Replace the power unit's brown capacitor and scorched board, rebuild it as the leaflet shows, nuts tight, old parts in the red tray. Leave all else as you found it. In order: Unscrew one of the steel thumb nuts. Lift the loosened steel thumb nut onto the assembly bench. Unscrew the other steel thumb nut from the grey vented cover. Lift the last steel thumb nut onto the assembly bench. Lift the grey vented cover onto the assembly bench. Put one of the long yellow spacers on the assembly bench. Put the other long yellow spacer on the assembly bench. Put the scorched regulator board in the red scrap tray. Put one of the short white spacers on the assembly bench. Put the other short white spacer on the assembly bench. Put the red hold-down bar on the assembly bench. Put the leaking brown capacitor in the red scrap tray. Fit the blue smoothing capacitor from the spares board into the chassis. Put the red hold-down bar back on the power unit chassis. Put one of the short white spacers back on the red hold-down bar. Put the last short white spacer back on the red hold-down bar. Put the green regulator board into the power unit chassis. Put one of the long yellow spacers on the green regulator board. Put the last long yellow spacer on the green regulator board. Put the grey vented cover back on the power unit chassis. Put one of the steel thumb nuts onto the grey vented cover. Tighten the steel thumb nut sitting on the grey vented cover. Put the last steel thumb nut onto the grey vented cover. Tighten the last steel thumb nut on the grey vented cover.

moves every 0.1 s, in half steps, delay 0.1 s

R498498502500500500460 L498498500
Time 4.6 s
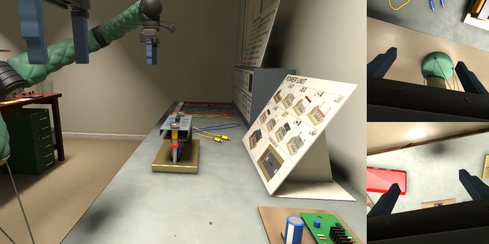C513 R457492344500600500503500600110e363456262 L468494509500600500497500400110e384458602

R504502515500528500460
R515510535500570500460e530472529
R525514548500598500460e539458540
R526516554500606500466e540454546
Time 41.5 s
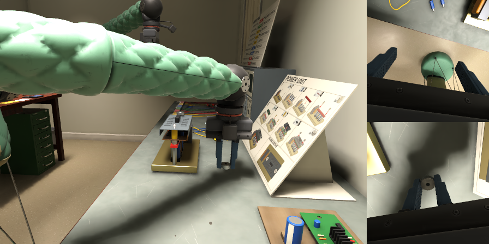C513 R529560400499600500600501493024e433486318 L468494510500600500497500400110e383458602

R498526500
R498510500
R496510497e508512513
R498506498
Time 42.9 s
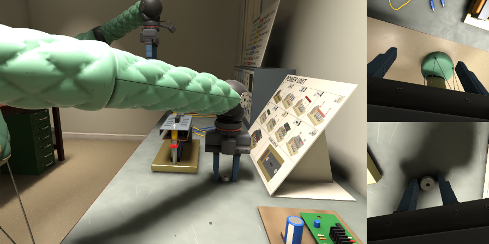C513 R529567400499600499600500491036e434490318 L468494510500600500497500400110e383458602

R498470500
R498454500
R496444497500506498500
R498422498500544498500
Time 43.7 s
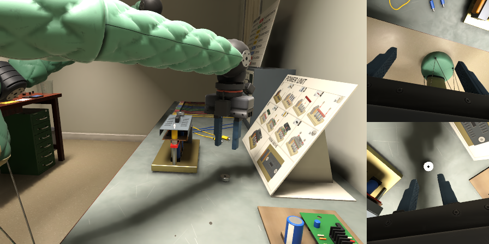C513 R529541401500600500577500437036e431477319 L468494510500600500497500400110e383458602

R474414537500604500500e498448538
R464432555500602500500e500452542
R456454566500598500500e501458545
R450472576500598500500e500448555
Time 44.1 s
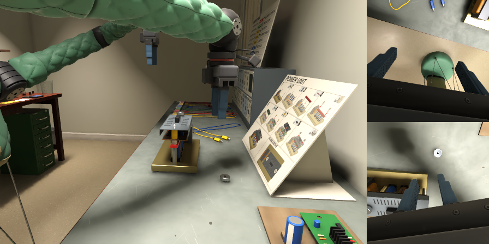C513 R523525410500600500514500401036e428463324 L468494510500600500497500400110e383458602

R448484579500600500500e499448561
R446492577500598500500e501458559
R446496579500600500500
R446498579500600500500
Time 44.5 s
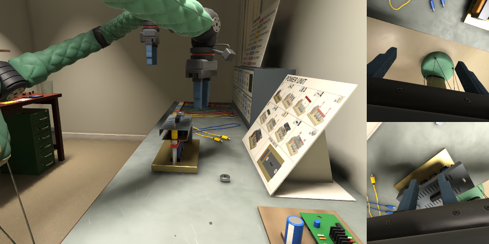C513 R512522427500600500444500417036e426450333 L468494510500600500497500400110e383458602

R448498581500600500500
R448496581500600500500e497460576
R451496572500590500500e495462574
R462496553500568500500
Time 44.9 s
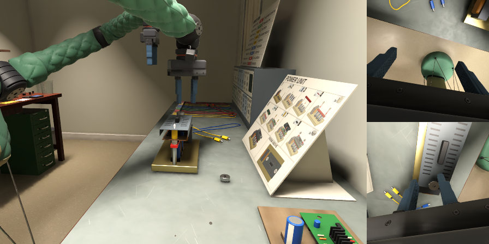C513 R502523444500600499403500474036e424440346 L468494510500600500497500400110e384458602

R480496527502538500500
R493498505502512500500
hold
hold
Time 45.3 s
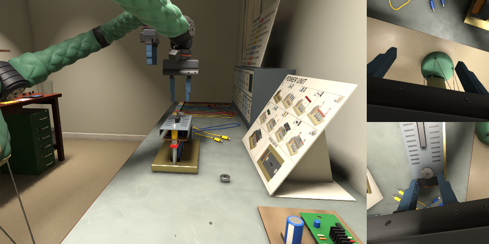C513 R498523450500600500400500498036e422435352 L468494510500600500497500400110e384458601

R496512499
R496530499
R498544498
R501542496
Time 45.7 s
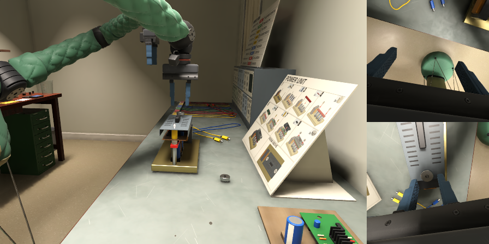C513 R498527450500600500400500498036e423436352 L468494510500600500497500400110e384458602

R498532498
R498518500
R496506499
R496500497
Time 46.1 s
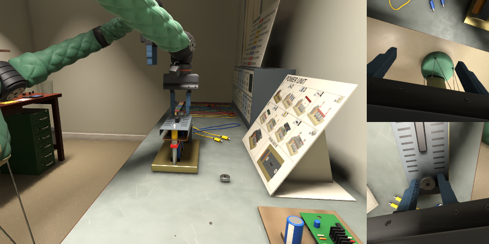C513 R498534450499600500400499498036e425439353 L468494510500600500497500400110e384458602

hold
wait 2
R498498500500500500464
R498498500
hold
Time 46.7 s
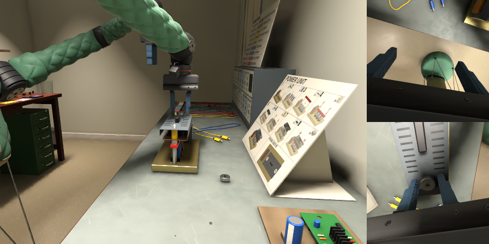C513 R498534450499600500400499498034e425439353 L468494510500600500497500400110e384458602

hold
R496496497500492500500
R496496497500454500500
R496496497500414500500
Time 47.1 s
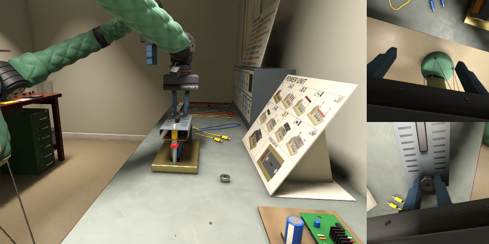C513 R498534450500600500400500493024e426439352 L468494510500600500497500400110e384458602

R496496497500392500500
R496496497502388500500e528554486
R496496499502386500500
R496496499500388500500
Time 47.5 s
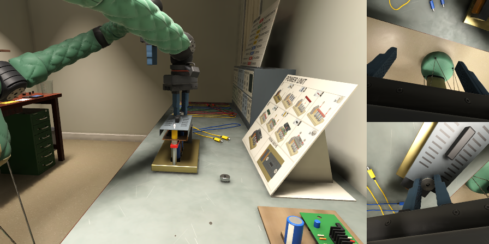C513 R498534450500600500442500419024e430449346 L468494510500600500497500400110e384458602

R496496497500388500500
R496496497502388500500
R496496497502386502500e521550495
R496496497500386502500
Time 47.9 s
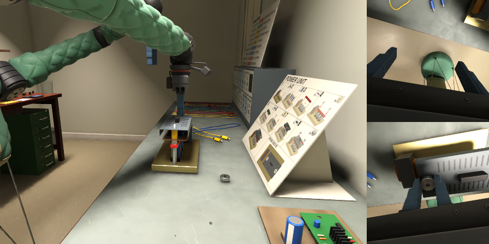C513 R499534450500600500519500402024e433458342 L468494510500600500497500400110e383458602

R496496497500386500500
R496496497502388500500
R496496497500390500500e516542502
R497496495500390500500
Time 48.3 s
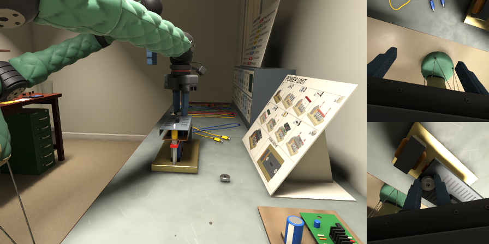C513 R498534450500600500585500447024e435465340 L468494510500600500497500400110e383458602

R497496495500388502500
R497496495500386502500e516540504
R497496495500386500500
R497496495500388500500
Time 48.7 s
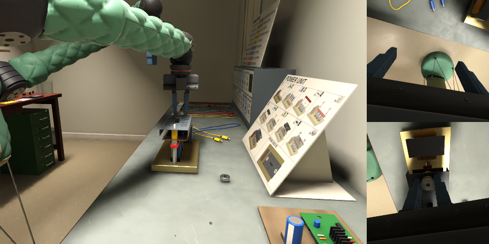C513 R498534450500600500599500517024e437470339 L468494510500600500497500400110e383458602

R497496495500390500500e513536508
R499496496500388500500
R499496496500386500500
R499496496500386500500e513532510
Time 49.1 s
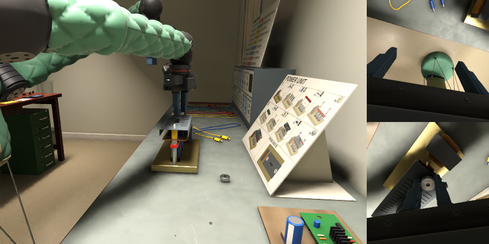C513 R498534450500600500547500588024e438477337 L468494510500600500497500400110e384458602

R499496496500386500500
R498496498500388500500
R498496498500388500500e510528514
R498496498500398500510
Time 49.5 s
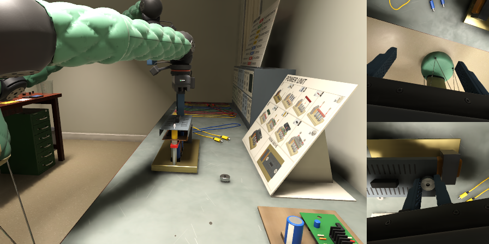C513 R498534450500600500476500597024e439481337 L468494510500600500497500400110e384458602

R498496498500434500508
hold
hold
R498498498500508500500
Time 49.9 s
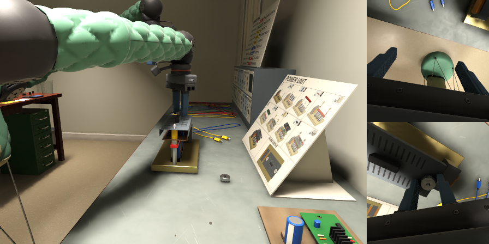C513 R498534450500600500441500581032e440483337 L468494510500600500497500400110e384458602

R498498498500546500500
R498496498500586500500
R496496499498608500500e500484514
R496496499500614500500
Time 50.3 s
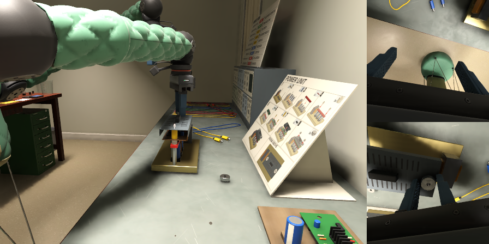C513 R498534450500600500479500598032e440482337 L468494510500600500497500400110e384458602

R498496500500612500500
R498496498500612500500e500486512
R498496498500612500500
R498496498500614498500
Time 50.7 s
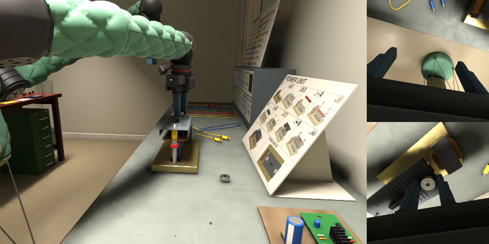C513 R498534450499600500566500575032e438475338 L468494510500600500497500400110e384458602

R498498498500610500500e500486514
R496496497500610500500
R496496499500610500500
R498498500500610500500e499480520
